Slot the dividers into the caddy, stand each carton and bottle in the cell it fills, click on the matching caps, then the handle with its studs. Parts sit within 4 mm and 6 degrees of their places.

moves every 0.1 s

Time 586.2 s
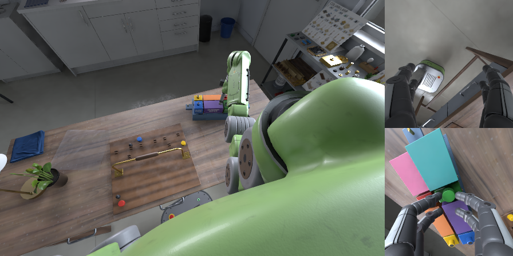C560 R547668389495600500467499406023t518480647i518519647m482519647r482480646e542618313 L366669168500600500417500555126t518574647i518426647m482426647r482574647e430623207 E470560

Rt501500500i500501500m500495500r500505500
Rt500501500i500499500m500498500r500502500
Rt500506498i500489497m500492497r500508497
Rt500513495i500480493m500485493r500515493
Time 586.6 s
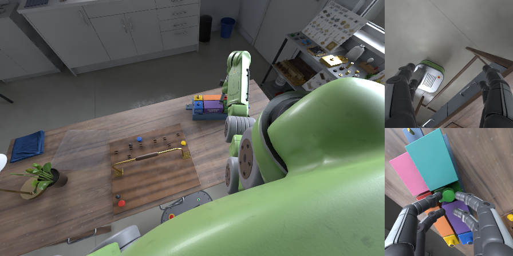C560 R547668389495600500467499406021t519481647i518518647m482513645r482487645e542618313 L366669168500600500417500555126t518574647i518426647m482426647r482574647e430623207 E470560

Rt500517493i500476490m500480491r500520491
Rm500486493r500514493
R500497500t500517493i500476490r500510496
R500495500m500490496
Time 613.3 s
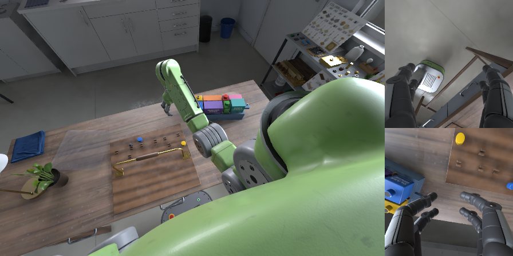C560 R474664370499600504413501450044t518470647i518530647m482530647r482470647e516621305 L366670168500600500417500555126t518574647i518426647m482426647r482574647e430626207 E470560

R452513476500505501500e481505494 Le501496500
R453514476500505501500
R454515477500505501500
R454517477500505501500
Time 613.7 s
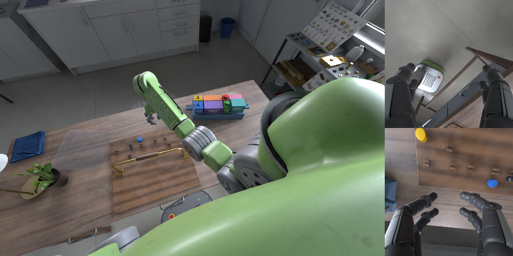C560 R453671360500600504410502457044t518470647i518530647m482530647r482470647e507623303 L366669168500600500417500555126t518574647i518426647m482426647r482574647e430625207 E470560

R454517478500505501500
R455518478500505502500
R456519478500505502500
R461518480500504502500
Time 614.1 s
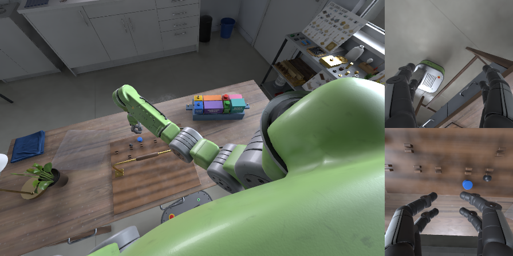C560 R434679351500600504407501464044t518470647i518530647m482530647r482470647e496624302 L366669168500600500417500555126t518574647i518426647m482426647r482574647e430625207 E470560

R467517483500504502500
R477516489
R486514493500502501500
R495507497
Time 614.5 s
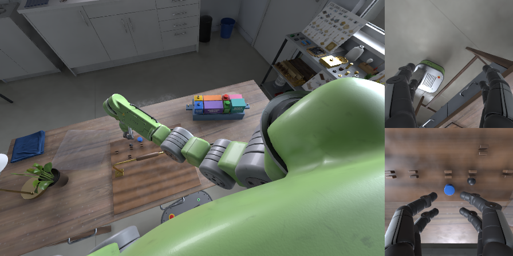C560 R424686346500600503405501468044t518470647i518530647m482530647r482470647e489623301 L367669168500600500417500555126t518574647i518426647m482426647r482574647e430625207 E470560

R500502499
hold
hold
hold
R501499500
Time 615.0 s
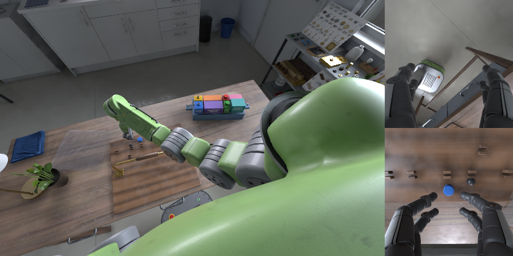C560 R424686346499600504405500468044t518470647i518530647m482530647r482470647e489623301 L366669168500600500417500555126t518574647i518426647m482426647r482574647e430625207 E470560

R501499501
hold
hold
R502499500
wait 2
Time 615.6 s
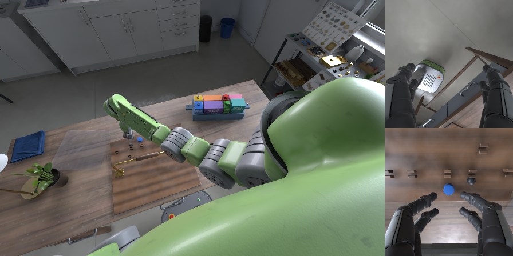C560 R424686347499600504405500468044t518470647i518530647m482530647r482470647e489623301 L366669168500600500417500555126t518574647i518426647m482426647r482574647e430625207 E470560

R501507499
R502515498499499500500
R502517498
R501513500
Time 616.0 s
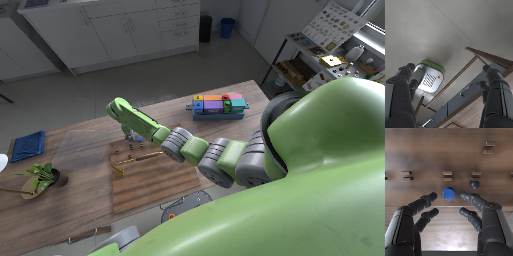C560 R424692346499600503406500467044t518470647i518530647m482530647r482470647e489624302 L366669168500600500417500555126t518574647i518426647m482426647r482574647e430625207 E470560

R501507500
hold
hold
Rt500503500i500497500m500497500r500503500
Rt500509500i500492500m500491500r500509500
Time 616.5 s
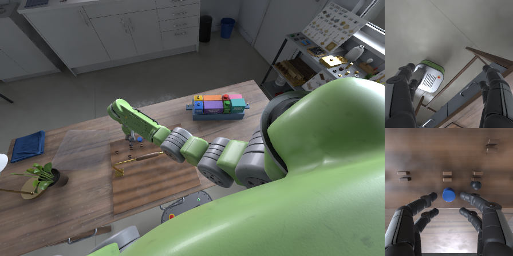C560 R424693346499600503406500467042t518471647i518529647m482529647r482471647e489624302 L366669168500600500417500555126t518574647i518426647m482426647r482574647e430625207 E470560

Rt500513500i500488500m500488500r500512500
Rt500512500i500488500m500488500r500512500
Rt500504499i500495499m500495499r500505499
Rt500506497i500491497m500492497r500508497
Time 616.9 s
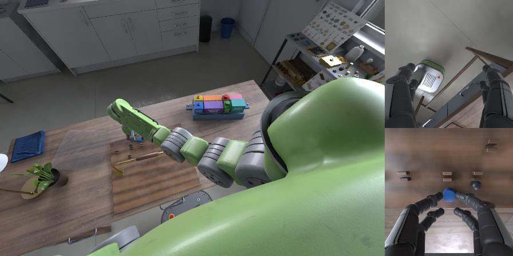C560 R424693346499600503406500467022t518482647i518520647m482517647r482483647e489624302 L366669168500600500417500555126t518574647i518426647m482426647r482574647e430625207 E470560

Rt500509496i500486494m500489495r500511495
hold
Rt500510497i500486495m500493498r500507498
R501496499r500503500
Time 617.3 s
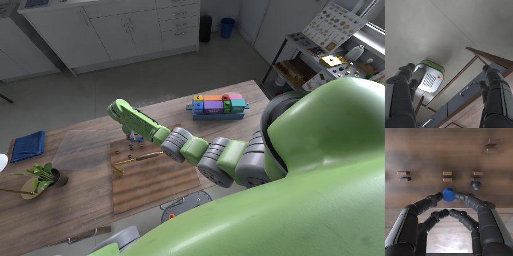C560 R424693346499600503406500467020t518482646i518519646m482507642r482493642e489624302 L366669168500600500417500555126t518574647i518426647m482426647r482574647e430625207 E470560

R501491499
R501483499
R501478500
R502484500
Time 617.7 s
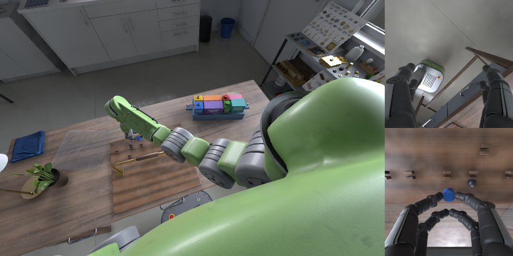C560 R424687346499600503406500467020t518482647i518519646m482507643r482493643e489623301 L366669168500600500417500555126t518574647i518426647m482426647r482574647e430624207 E470560

R502494499500500500500
hold
hold
R513496506500497500500
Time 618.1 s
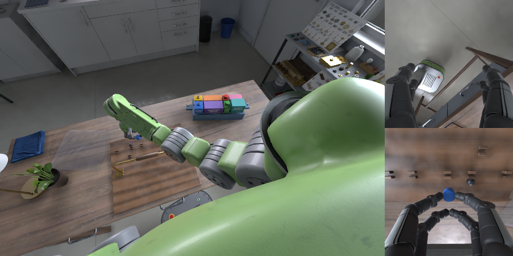C560 R424686346499600503406500467020t518482647i518519646m482507643r482493643e489623301 L366669168500600500417500555126t518574647i518426647m482426647r482574647e430625207 E470560

R526491513500494500500
R537486519500492500500
R544483522500491500500
R547483523500490500500
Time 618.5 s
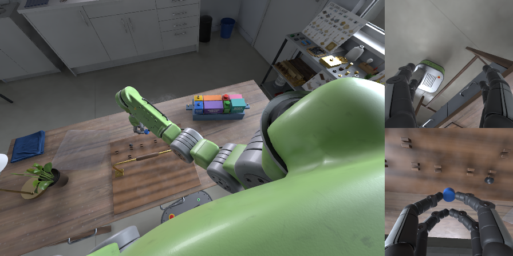C560 R438680353498600503410499457020t518482647i518519646m482507643r482493643e499626302 L366669168500600500417500555126t518574647i518426647m482426647r482574647e430624207 E470560

R548483524500490499500
R548483525500490499500
R547483525500489499500e520492506 Le500501500
R547483524500489499500
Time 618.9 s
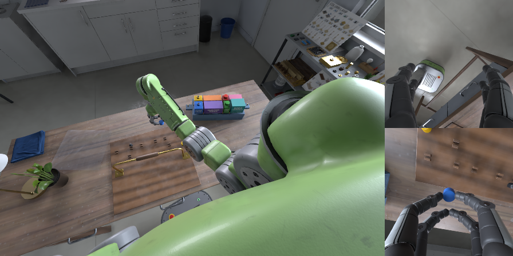C560 R458674364497600503418500443020t518482647i518519646m482507643r482493643e508626304 L366670168500600500417500555126t518574647i518426647m482426647r482574647e430625207 E470560

R547482524500490499500
R548483525500490499500
R548483525500490499500
R548483524500490499500
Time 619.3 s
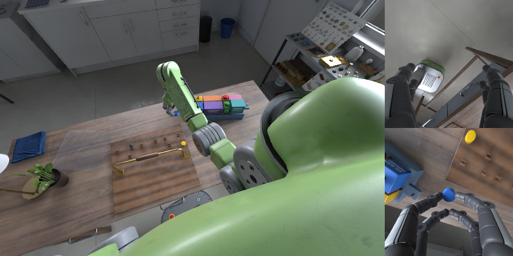C560 R478667374497600503427500431020t518482647i518519646m482507643r482493643e516622307 L366671168500600500417500555126t518574647i518426647m482426647r482574647e430626207 E470560

R546482523500490500500
R545483523500490500500
R544485522500490499500
R539491520501491499500
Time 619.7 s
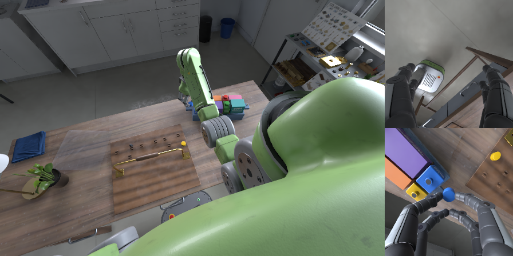C560 R497660384497600502439499421020t518482647i518519646m482507643r482493643e523617312 L366670168500600500417500555126t518574647i518426647m482426647r482574647e430626207 E470560

R531500515500493499500
R519509509500496500500
R509515504
R503510501
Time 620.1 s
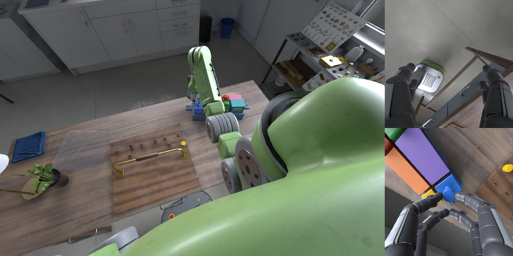C560 R506663389496600502444499417020t518482647i518519646m482507643r482493643e526617315 L366670167500600500417500555126t518574647i518426647m482426647r482574647e429626207 E470560

hold
hold
hold
R501502498501500500500
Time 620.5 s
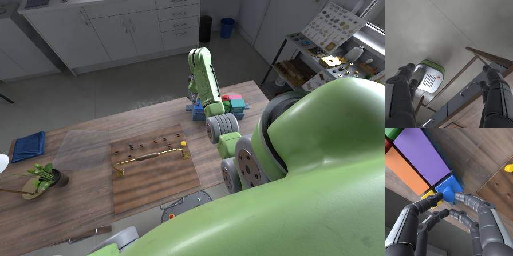C560 R506664389497600502444500417020t518482647i518519646m482507643r482493643e526618315 L366670168500600500417500555126t518574647i518426647m482426647r482574647e430626207 E470560

R501504498502500500500
R500504498
R500504499
R501504500
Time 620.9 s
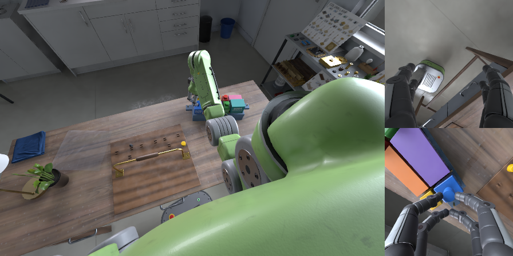C560 R506666388497600504444501417020t518482647i518519646m482507643r482493643e526619313 L366670168500600500417500555126t518574647i518426647m482426647r482574647e430626207 E470560

R502505500
hold
hold
hold
hold
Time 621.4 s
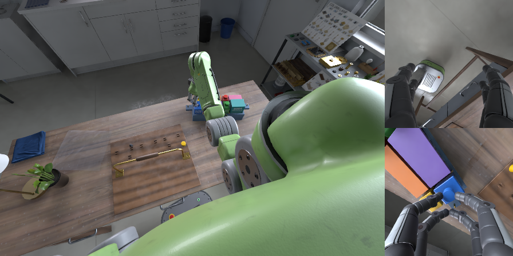C560 R506667389497600504444501417020t518482647i518519646m482507643r482493643e526620313 L366670168500600500417500555126t518574647i518426647m482426647r482574647e430626207 E470560

R500500499
R500500498
hold
hold
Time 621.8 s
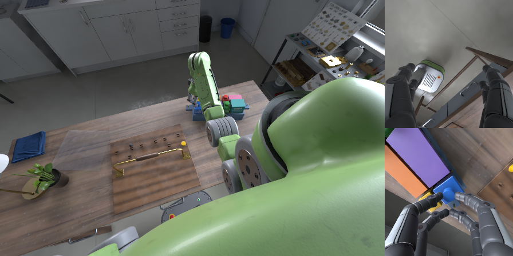C560 R506667388497600504444501417020t518482647i518519646m482507643r482493643e526620313 L366670168500600500417500555126t518574647i518426647m482426647r482574647e430626207 E470560

hold
R501502500t500515493i500481493m500492496r500507496
R502504500t500512495i500484495m500493497
Rt500504499i500495499m500498499r500502499
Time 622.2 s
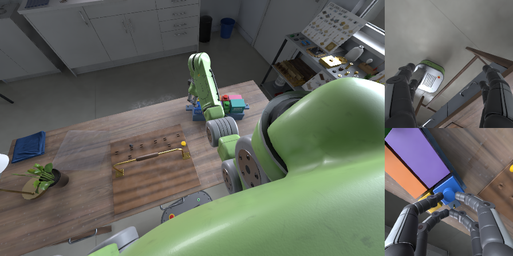C560 R506669388497600503444501417020t518483646i518519647m482506642r482494642e526621313 L366670168500600500417500555126t518574647i518426647m482426647r482574647e430626207 E470560

R501501499t500499501i500500499m500501501r500499501
Rt500498501i500501500m500502501r500498501
Rt500498499i500501499m500503500r500497500
Rt500497499i500502500m500503500r500497500
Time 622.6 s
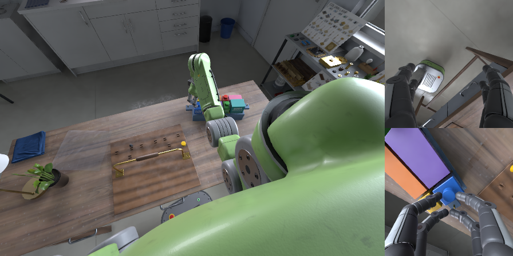C560 R506669388497600504444501417025t518480647i518521646m482508643r482491643e526621313 L366670168500600500417500555126t518574647i518426647m482426647r482574647e430626207 E470560

Rt500495500i500505500m500508501r500492501
Rt500497500i500504500m500511502r500489502
Ri500502500m500511502r500490502
Ri500499500m500508502r500493502
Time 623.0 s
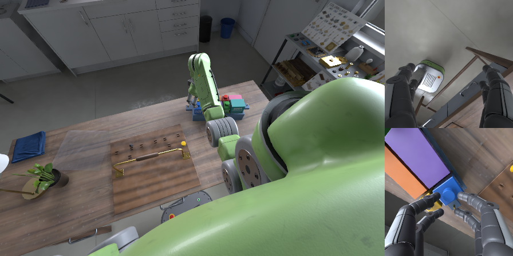C560 R506669388497600504444501417032t518477647i518525646m482520645r482480645e526621313 L366670168500600500417500555126t518574647i518426647m482426647r482574647e430626207 E470560

R501499500
R501496500r500497501
R501494499
R501493499m500501500
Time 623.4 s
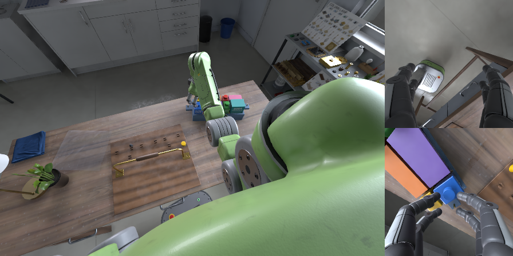C560 R506667388497600504444501417031t518477646i518523646m482522646r482477646e526620313 L366670168500600500417500555126t518574647i518426647m482426647r482574647e430626207 E470560

R501493499
hold
hold
Re499495501
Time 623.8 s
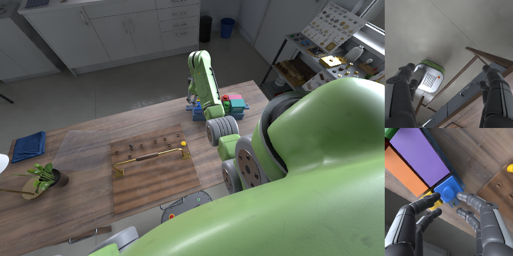C560 R506666388497600504444501417031t518477646i518523646m482523646r482477646e526620313 L366670168500600500417500555126t518574647i518426647m482426647r482574647e430626207 E470560

Rt500505500i500496500m500496500r500504500
hold
Rt500505500i500496500m500496500r500504500
Rt500505500i500496500m500496500r500504500
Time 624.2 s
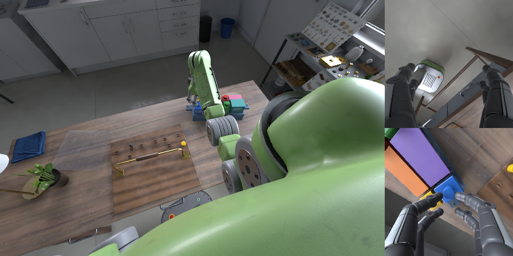C560 R506666388497600503444501417021t518482646i518519646m482519646r482481646e526619313 L366670168500600500417500555126t518574647i518426647m482426647r482574647e430626207 E470560

Rt500505500i500496500m500496500r500504500
Rt500505500i500496500m500496500r500504500
Rt500505500i500496500m500496500r500504500
Rt500505500i500496500m500496500r500504500
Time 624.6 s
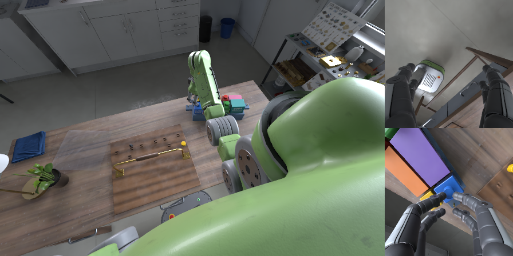C560 R506666388497600503444501417010t518489647i518515646m482514646r482486646e526619313 L366670168500600500417500555126t518574647i518426647m482426647r482574647e430626207 E470560

Rt500505500i500496500m500496500r500504500
Rt500505500i500496500m500496500r500504500
Rt500505500i500496500m500496500r500504500
Rt500503500i500496500m500496500r500505500
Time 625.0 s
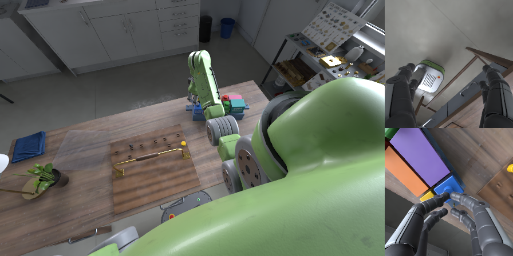C560 R506666388497600503444501417000t519495647i518510646m482510646r482490646e526619313 L366670168500600500417500555126t518574647i518426647m482426647r482574647e430626207 E470560

R501501499i500495500m500496500r500505500
R501503499i500495500m500496500r500505500
R501504500i500499500m500499500r500501500
R501506500t500506498i500492497m500493497r500507497
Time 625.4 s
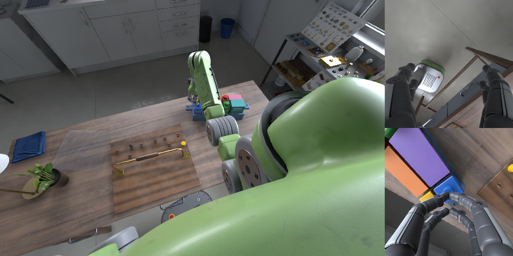C560 R506666389497600504444501417000t519495647i518508647m482507647r482493647e526619313 L366671168500600500417500555126t518574647i518426647m482426647r482574647e430626207 E470560

R501508500t500512494i500484492m500484492r500516492
R501511499t500517491i500477487m500478487r500523487
R501512499499499500500m500479488
Rr500521488
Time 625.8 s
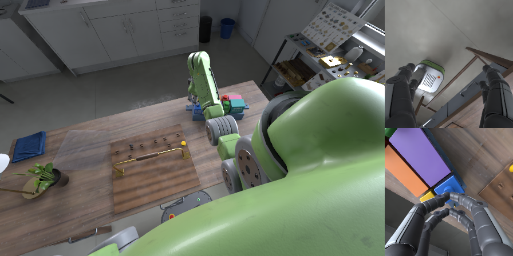C560 R506667390497600504444502417000t519497646i518507646m482506645r482495646e526620314 L366671168500600500417500555126t518574647i518426647m482426647r482574647e429626208 E470560

R501508498i500478489
R501503498
R501500498
R502498499
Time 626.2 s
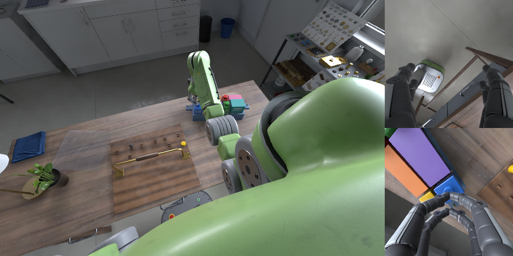C560 R506667388497600503445501417000t519497646i518507646m482506645r482495646e526619313 L366670168500600500417500555126t518574647i518426647m482426647r482574647e430626207 E470560

R502497499t500512493i500481490m500483490r500517490
Rt500499498i500494496m500496497r500504496
Rt500485500i500510500m500512500r500487500
Rt500481501i500516501m500517501r500482501
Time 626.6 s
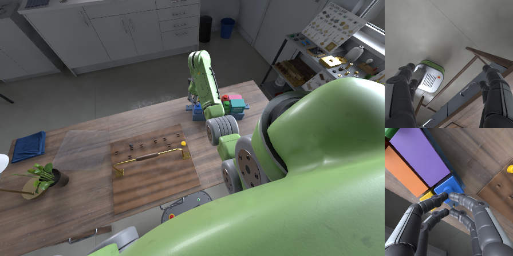C560 R506666388497600503445501417007t519488646i518511645m482511645r482490645e526619313 L366670168500600500417500555126t518574647i518426647m482426647r482574647e430626207 E470560

Ri500516502
hold
hold
hold
R501501499
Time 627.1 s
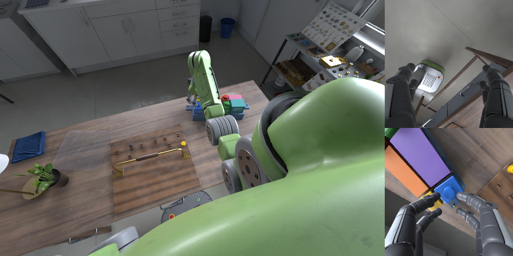C560 R506666388497600503445501417031t519477647i518523647m482523646r482477646e526619313 L366670167500600500417500555126t518574647i518426647m482426647r482574647e430626207 E470560

R501505499
R501507499
R501506499
R501504500
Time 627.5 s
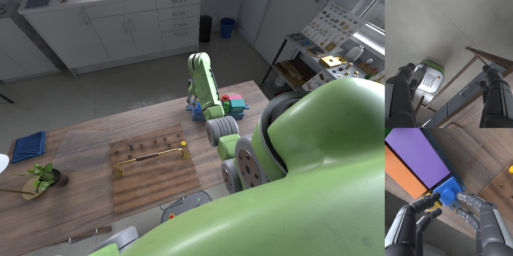C560 R506669388497600503445501417031t519477647i518523647m482523646r482477646e526620313 L366670168500600500417500555126t518574647i518426647m482426647r482574647e430626207 E470560

hold
R501500499
Rt500503500i500497500m500498500r500503500
Rt500505500i500495500m500496500r500505500
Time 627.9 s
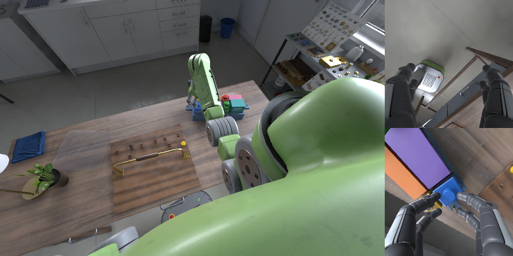C560 R506669388497600503445501417030t519477647i518523647m482523646r482477646e526620313 L366670168500600500417500555126t518574647i518426647m482426647r482574647e430626207 E470560

Rt500505500i500495500
Rt500505500i500495500m500496500r500505500
Rt500501500i500499500m500496500r500505500
Rm500496500
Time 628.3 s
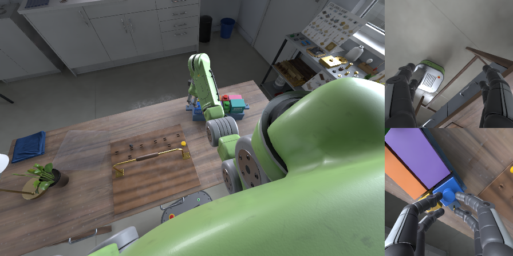C560 R506669388497600503445501417023t519481647i518520647m482518646r482484647e526620313 L366670168500600500417500555126t518574647i518426647m482426647r482574647e430626207 E470560

Rt500505498i500494498m500497499r500504499
Rt500512496i500484495m500489496r500511496
Rt500517493i500477490m500482492r500518491
Rt500517493i500475489m500483492r500517491
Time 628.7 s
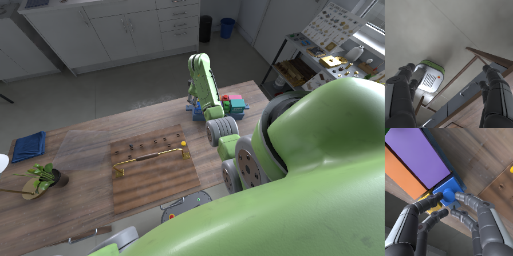C560 R506669388497600503445501417020t519483647i518519647m482507643r482494643e526620313 L366670168500600500417500555126t518574647i518426647m482426647r482574647e430626207 E470560

Rt500518493i500475489r500512494
R501498500t500517493i500476490m500490495r500510495
R501496500m500490496r500510496
R501494499
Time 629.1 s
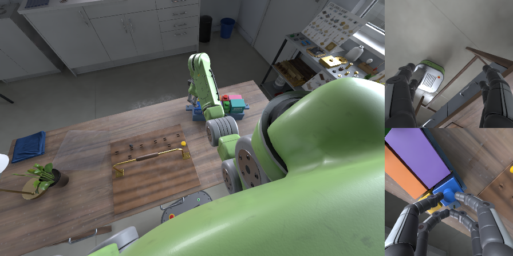C560 R506669388497600503445501417019t519483647i518519646m482506642r482495642e526620313 L366670168500600500417500555126t518574647i518426647m482426647r482574647e430626207 E470560

R501494499t500511496i500483494m500497499r500503499
Rt500507498i500489497m500502501r500498501
Rm500503501r500497501
Ri500489497
